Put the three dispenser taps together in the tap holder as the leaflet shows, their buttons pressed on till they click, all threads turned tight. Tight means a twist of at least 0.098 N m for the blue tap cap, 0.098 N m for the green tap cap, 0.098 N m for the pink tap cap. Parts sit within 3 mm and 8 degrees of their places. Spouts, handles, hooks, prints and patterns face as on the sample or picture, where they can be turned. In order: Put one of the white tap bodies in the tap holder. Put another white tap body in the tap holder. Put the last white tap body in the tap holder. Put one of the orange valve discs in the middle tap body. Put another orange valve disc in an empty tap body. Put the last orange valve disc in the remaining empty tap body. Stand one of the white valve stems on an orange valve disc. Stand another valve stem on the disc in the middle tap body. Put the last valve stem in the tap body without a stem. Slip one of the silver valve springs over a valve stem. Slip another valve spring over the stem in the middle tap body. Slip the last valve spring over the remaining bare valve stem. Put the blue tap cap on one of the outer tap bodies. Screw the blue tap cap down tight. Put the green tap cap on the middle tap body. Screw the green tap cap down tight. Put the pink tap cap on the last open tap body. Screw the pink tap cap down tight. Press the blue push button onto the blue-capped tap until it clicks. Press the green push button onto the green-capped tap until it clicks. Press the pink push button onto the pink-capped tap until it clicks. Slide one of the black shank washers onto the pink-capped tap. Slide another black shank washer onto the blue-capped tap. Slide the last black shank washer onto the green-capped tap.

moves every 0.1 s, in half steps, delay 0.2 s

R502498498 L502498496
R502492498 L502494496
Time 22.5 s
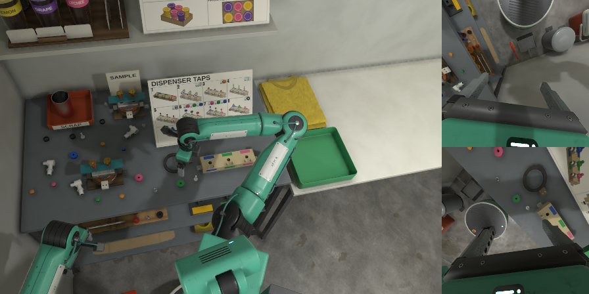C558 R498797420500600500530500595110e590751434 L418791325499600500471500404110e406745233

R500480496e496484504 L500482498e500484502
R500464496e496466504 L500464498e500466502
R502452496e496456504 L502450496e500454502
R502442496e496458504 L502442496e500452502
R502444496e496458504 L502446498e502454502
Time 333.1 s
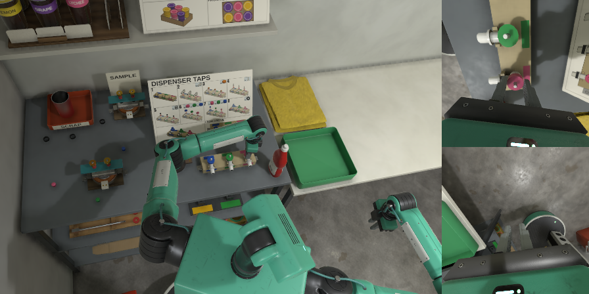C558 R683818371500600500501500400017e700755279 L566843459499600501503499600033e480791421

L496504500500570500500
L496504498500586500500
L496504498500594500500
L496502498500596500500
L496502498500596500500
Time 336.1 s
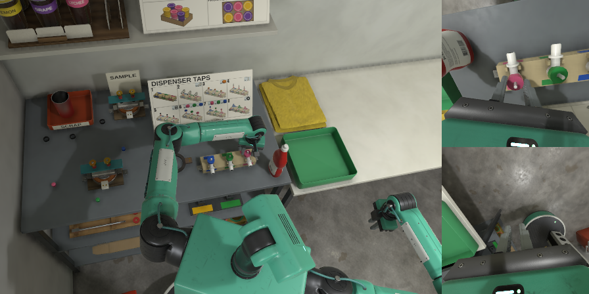C558 R683818371500600500501500400017e700755279 L566843459499600501403499526033e479772427

L496502500500580500500
L496502498500562500500
L496502498500536500500
hold
hold
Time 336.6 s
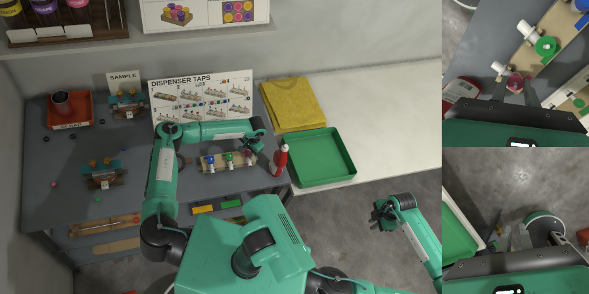C558 R683818371500600500501500400017e700755279 L566843459499600501437499578033e479770428

hold
L498498498500500500500
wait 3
L498498500500500500510
L498498500500500500508
hold
L496498498
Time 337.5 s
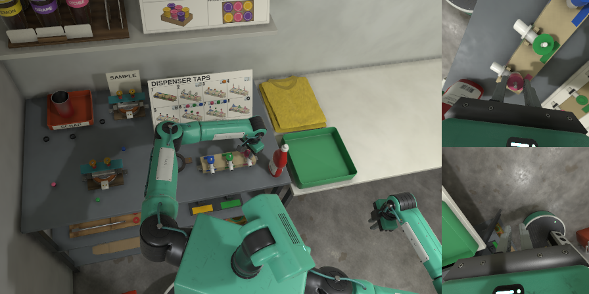C558 R683818371500600500501500400017e700755279 L566843459499600501438499578043e480770428

L496498498500490500500
L496500498500468500500
L498500498500440500500
L498498498500414500500
L498496500500398500500
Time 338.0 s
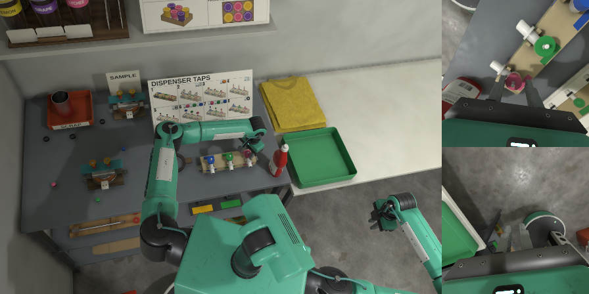C558 R683818371500600500501500400017e700755279 L565843459499600501427498568041e480771428

L496496500500392500500
L498496498500390500500
L498498498500390500500
L498500498500390500500
L496498500500390500500
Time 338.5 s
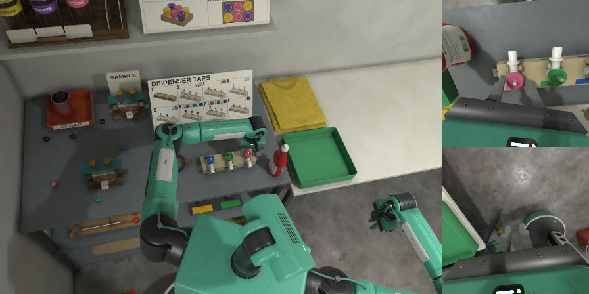C558 R683818371500600500501500400017e700755279 L566843459499600500402499482041e480773427

L498498500500390500500
L498498498500390500500
L498498498500390500500
L498498498502390500500
L498498498502390500500
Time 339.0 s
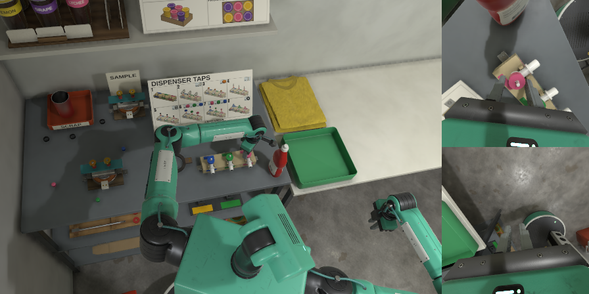C558 R683818371500600500501500400017e700755279 L566843459500600499462499408041e479776427

L498498498500390500500
L498498500500390500500
L496500498500390500500
L498498498500390500500
L498498500500390500500
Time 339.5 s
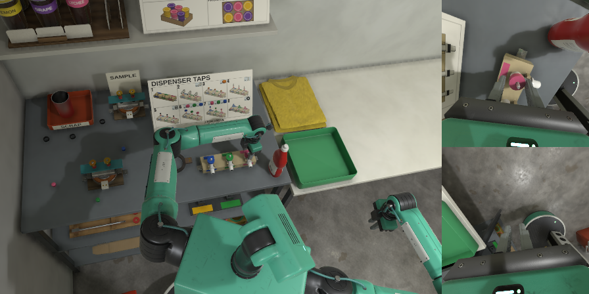C558 R683818371500600500501500400017e700755279 L566843459500600500556500417041e479779426

L498498500500390500500
L498498498500392500500
L498498498500390500500
L498498498500390500500
L496500498500390500500e509524493
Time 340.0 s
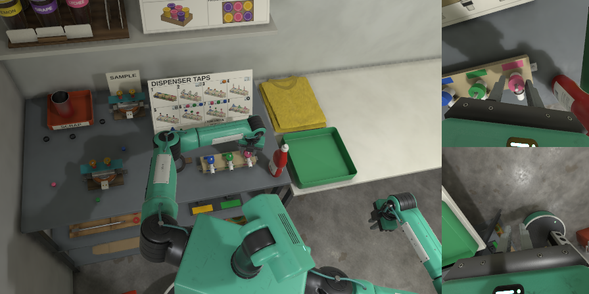C558 R683818371500600500501500400017e700755279 L566843459501600500600499502041e478783425

L496498500500390500500
L498498500500390500500
L498498500500390500500
L498498500500398500496
L496498498500418500500
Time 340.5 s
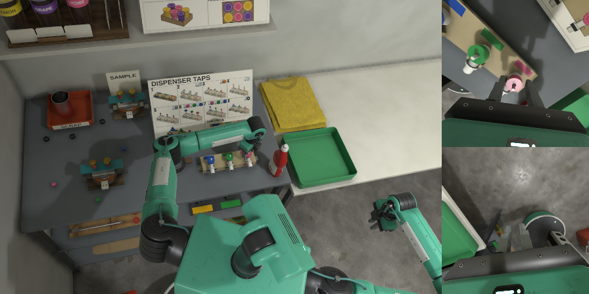C558 R683818371500600500501500400017e700755279 L566843459500600501553499585041e479788423

L496498498500446500500
L498498498500474500500
hold
hold
L498498498500500500496
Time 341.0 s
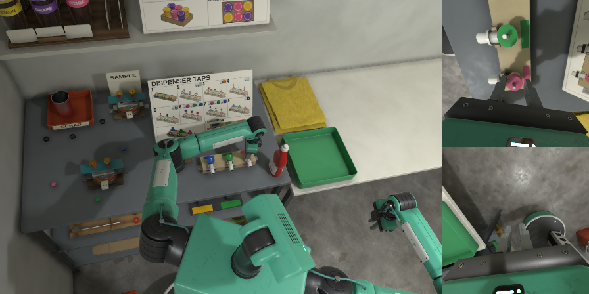C558 R683818371500600500501500400017e700755279 L565843459500600501502499600037e480790422

hold
L498498500500500500495
hold
hold
hold
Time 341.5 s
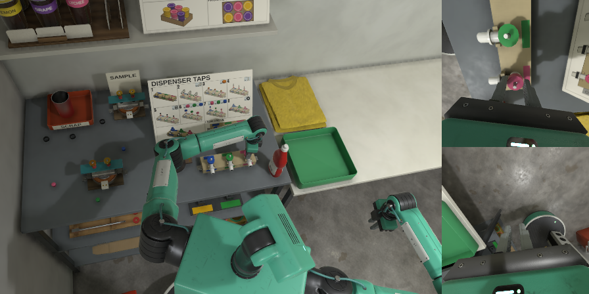C558 R683818371500600500501500400017e700755279 L566843459499600501502499600033e480790422

L498498498500510500500
L498500498500532500500
L498502498500556498500
L496504498500576498500
L496504498500590500500
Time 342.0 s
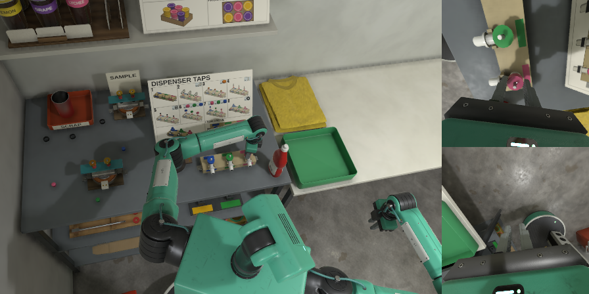C558 R683818371500600500501500400017e700755279 L566843459500600501523499597033e480789422

L496502500500596500500
L496502500500596500500
L496502500500596500500
L496504498500596500500
L496502498500596500500
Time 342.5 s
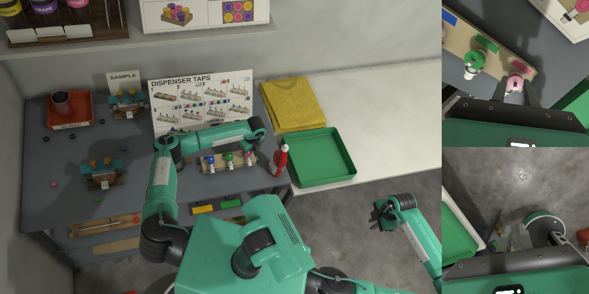C558 R683818371500600500501500400017e700755279 L566843459500600501588499547033e479785424

L496502498500596500500
L496502500500594500500
L496504498500594500500
L496504498500596500500
L494502497500596500500
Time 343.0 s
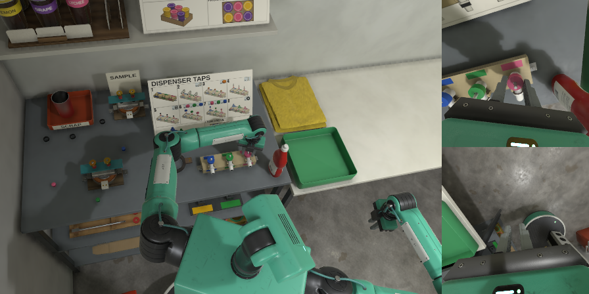C558 R683818371500600500501500400017e700755279 L566843459500600500593500464033e479781425

L494502499500596500500
L496502500500596500500
L496502500500596500500
L496502498500596500500
L496502498500596500500
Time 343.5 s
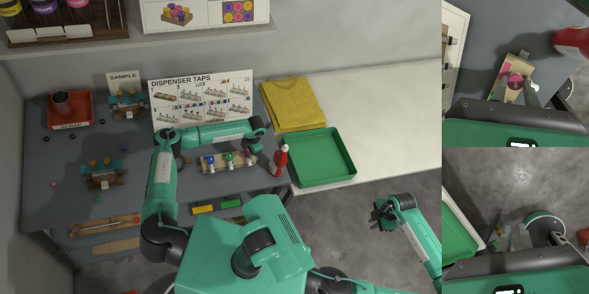C558 R683818371500600500501500400017e700755279 L566843459500600500534500406033e479778426

L496502498500596500500
L496502500500596500500
L496502500500596500500
L496502500500596500500
L496502498498596500500
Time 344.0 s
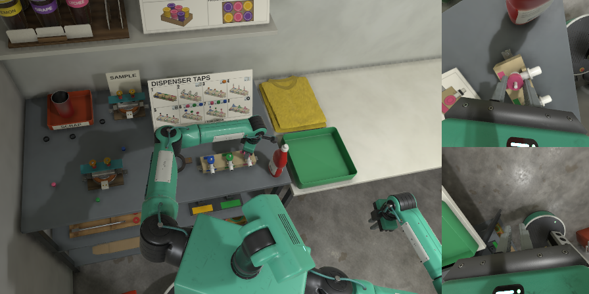C558 R683818371500600500501500400017e700755279 L566843459499600500450499413033e479775427

L496502500500596500500
L496502500500596500500
L496502500500596500500
L496502500500596500500
L496504500500594500500
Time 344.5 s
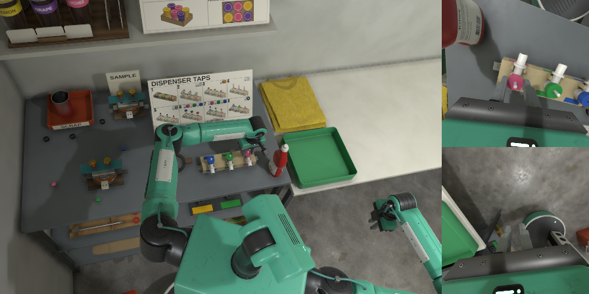C558 R683818371500600500501500400017e700755279 L566843459499600500402499482033e480772427

L496502500500594500500
L496502500500596500500
L496502500500590500500
L496502500500574500500
L496498498500500500500
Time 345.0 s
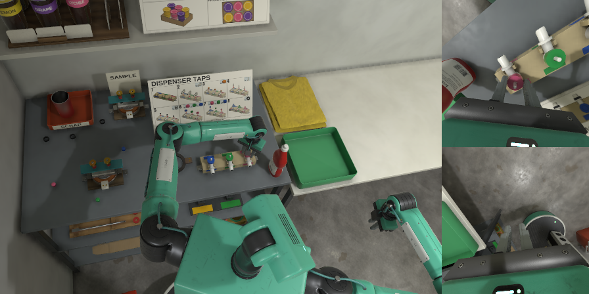C558 R683818371500600500501500400017e700755279 L566843459499600501421499561034e480770428

L496498498
hold
hold
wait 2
L498500500500516500500
L498502500500542500500
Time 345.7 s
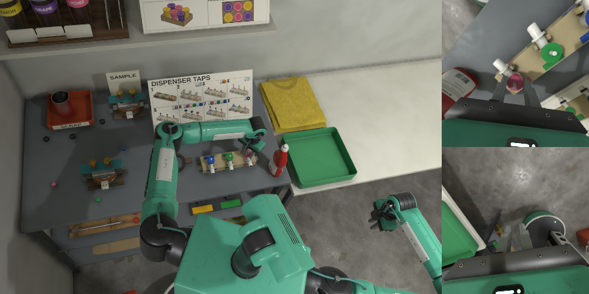C558 R683818371500600500501500400017e700755279 L566843459499600501421499561033e480770428

L498504500500556500500
L496506500500554500500
L496506498500544500500
L494506497500534500500
L494506497500522500500
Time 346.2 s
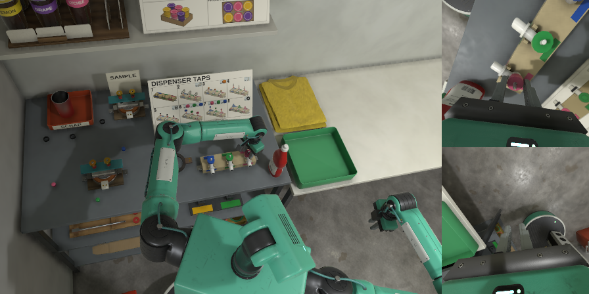C558 R683818371500600500501500400017e700755279 L566843460499600501448499585034e480770428

hold
hold
L498498500500500500500
hold
hold
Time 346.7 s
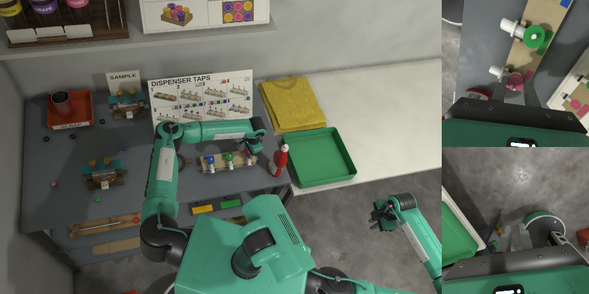C558 R683818371500600500501500400017e700755279 L566843459500600501458499591033e480770428

hold
L494502497500496500510
L492506497500492500508
L494506497500494500500
hold
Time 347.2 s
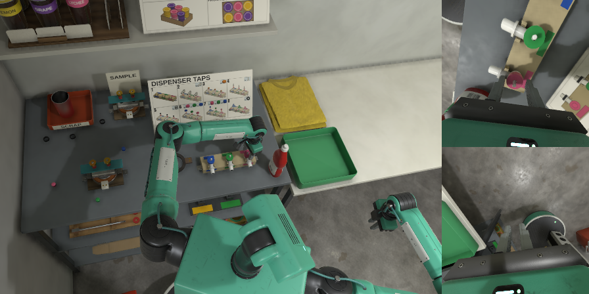C558 R683818371500600500501500400017e700755279 L566844459500600501455499589041e480770428

hold
hold
hold
L496488500
L496474500500498500500
L488456499500494500500
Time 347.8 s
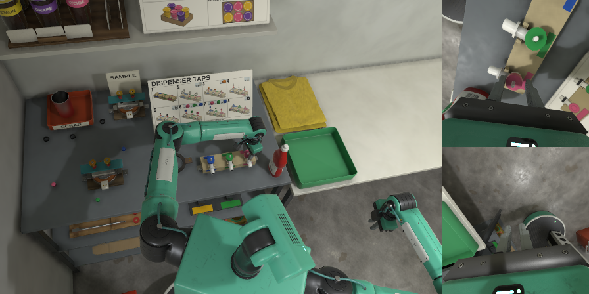C558 R683818371500600500501500400017e700755279 L566844459500600501455499589041e480770428

L474448499500488500490
L439452501500476500500
L407468504500466500500
L387482504500460500500
L385488503500460500500
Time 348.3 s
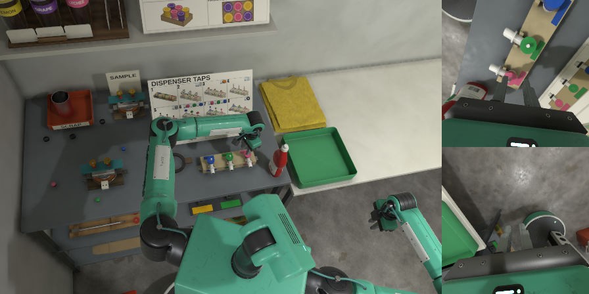C558 R683818371500600500501500400017e700755279 L557833460499600501443499582031e468764428

L385494503500460500500
L387498504500460500500
L387500504498460500500
L387500506498460500500
L385502505500460500500
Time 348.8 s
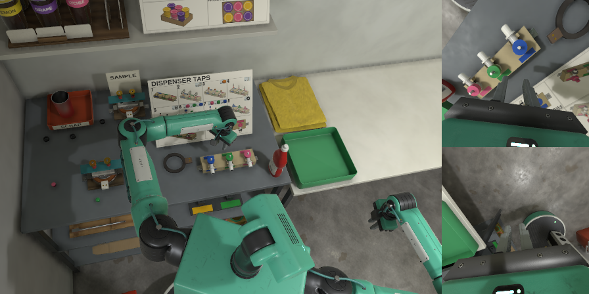C558 R683818371500600500501500400017e700755279 L528832461499600501418499557031e442763421

L385502503500460500500
L387504504500460500500
L387504504500460500500
L387504504500460500500e437490453
L387506504500460500500e443488453
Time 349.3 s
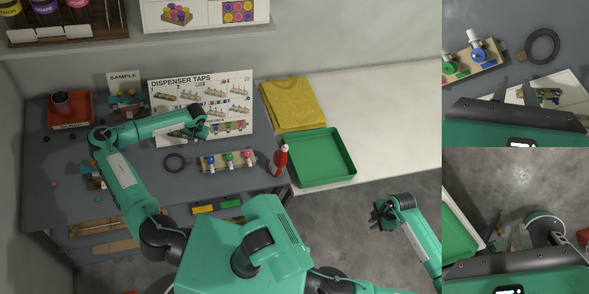C558 R683818371500600500501500400017e700755279 L498832463500600501403499523031e421762409

L389506506500460500500
L387508506500460500500
L387508506500460500500
L387510504500460500500
L389510504500460500500
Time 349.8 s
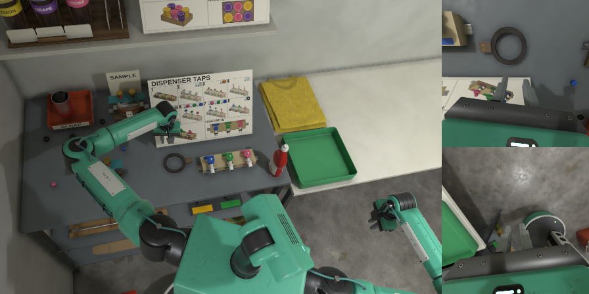C558 R683818371500600500501500400017e700755279 L469834464500600501401500487031e406760395

L389514504500460500500
L389518504500460500500
L393520504500460500500
L405524504500464500500
L423528504500470500500
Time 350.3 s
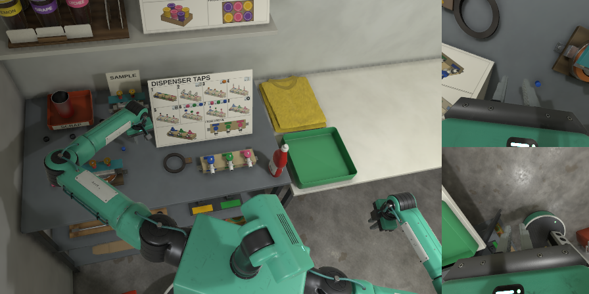C558 R683818371500600500501500400017e700755279 L439839465500600500412500452031e398759384

L446530500500478502500
L466528500500484502500
L482522498500488500500
L494514499
L498506498502498500500
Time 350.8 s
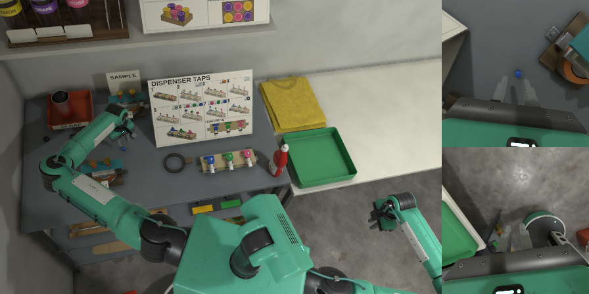C558 R683817371500600500501500400017e700755279 L423846466500600500425499434031e396761382

L500500498
L500498498
hold
hold
hold
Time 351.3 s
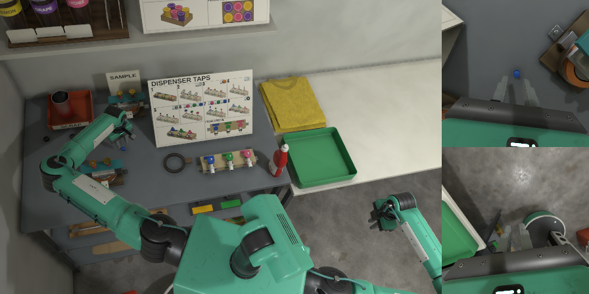C558 R683818371500600500501500400017e700755279 L423848466500600500426500432031e397761382

L502498498
L504498496
hold
L500498498
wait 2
L498506496
L499514494e503498506
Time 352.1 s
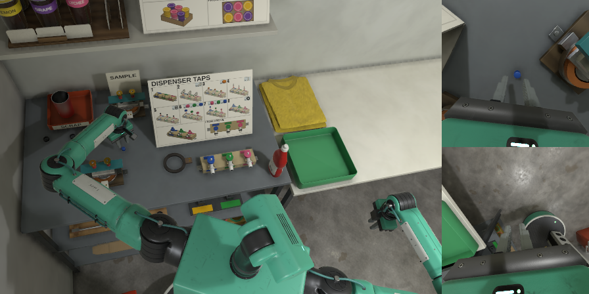C558 R683818371500600500501500400017e700755279 L424848466500600500426500432031e397761382

L497524494
L498526496500500500500
L498528496
L498522496
L498516498
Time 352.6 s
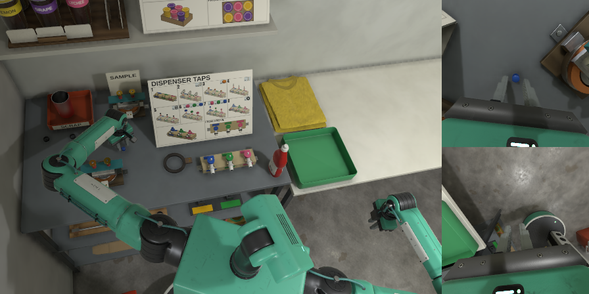C558 R683817371500600500501500400017e700755279 L423854465500600500426500432031e397762384

L500510498
L500506498
L500504498
hold
hold
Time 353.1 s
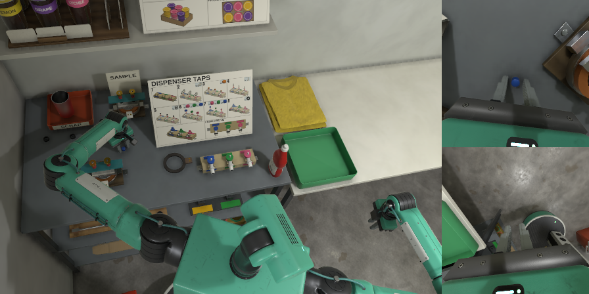C558 R683817371500600500501500400017e700755279 L423857465500600500426500432031e398763384

L500498498500500500476
hold
hold
hold
hold
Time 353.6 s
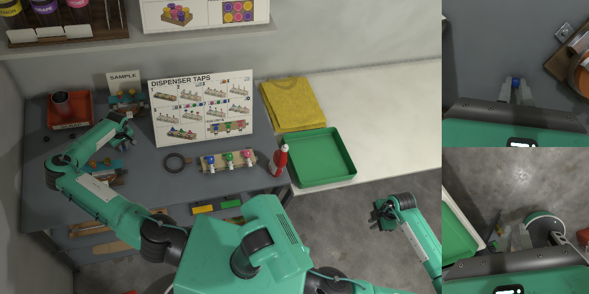C558 R683818371500600500501500400017e700755279 L423857465500600500426500432016e398763384

hold
L500484498
L502470498
L519452494
L539440490502498500500
L570440486
L595452480502500500500
L609464480
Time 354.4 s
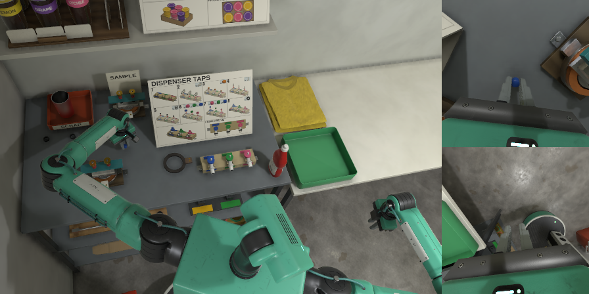C558 R683817371500600500501500400017e700755279 L429847464500600501427500432016e396760382

L611472478502500500500
L611476478e524500535
L611478478502498500500e528496539
L611478478502498500500
L611480478504500500500
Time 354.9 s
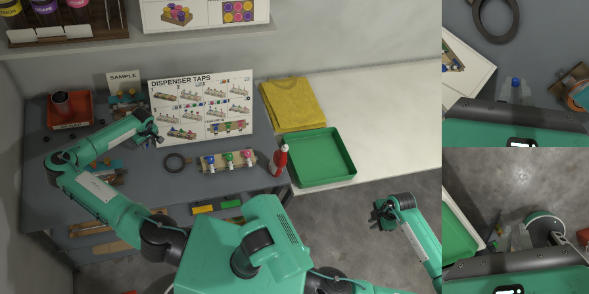C558 R683817371500600500501500400017e700755279 L457839460499600503427501432016e401760389

L611480478
L611480478502500500500
L611480478502500500500
L613482478502500500500
L611484480504500500500
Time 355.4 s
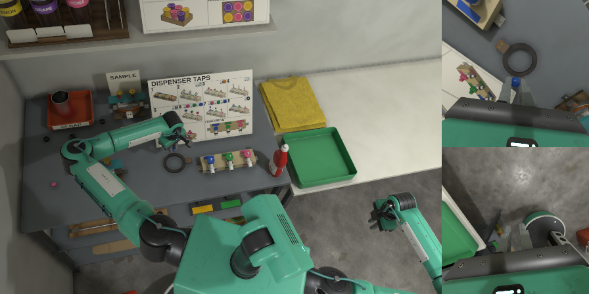C558 R683818371500600500501500400017e700755279 L487834454498600505427502431016e413762402

L609486480e576504557
L596488482e573498550
L582494485502498500500e566502541
L562502487
L545506491
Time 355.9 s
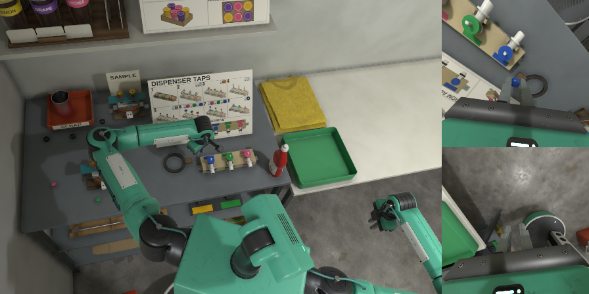C558 R683818371500600500501500400017e700755279 L515831450498600508428504431016e431763415

L525508495
L510508497
L502506498502500498500
hold
L496500498500500500500
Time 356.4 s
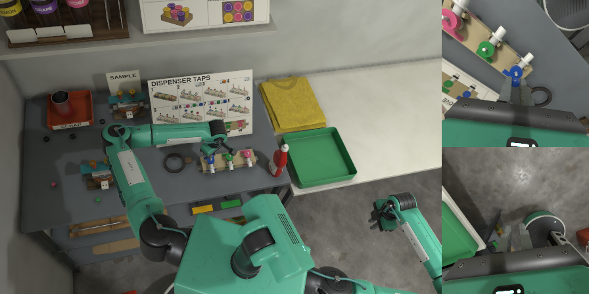C558 R683818371500600500501500400017e700755279 L524833448498600508428504431016e436765418

L496498500
L498498500
hold
L498502496
L499506494
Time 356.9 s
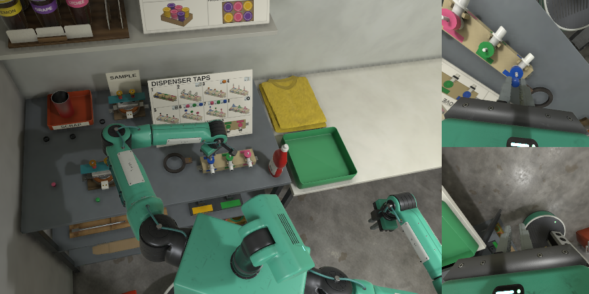C558 R683818371500600500501500400017e700755279 L524833449498600509428504431016e436765418

L499510494502500500500
L498510496
L498510498
L498510498
L498510500
